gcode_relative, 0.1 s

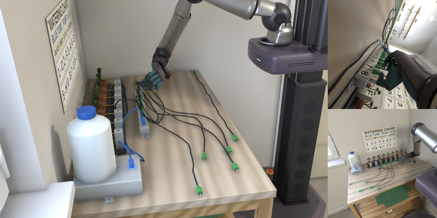R 622 -12 923, 82 43 -38, -46 89 0, 11, tips 18 29 106, 17 66 108, 6 43 74, -10 40 66, -22 40 59. Base. Camera 682 1354 1493, -9 -89 -44, -99 13 -5

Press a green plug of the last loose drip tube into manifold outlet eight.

G91 G1 X-13.8 Y-12.3 Z7.6 A-2.4 B4.3 C3.2 S10.9
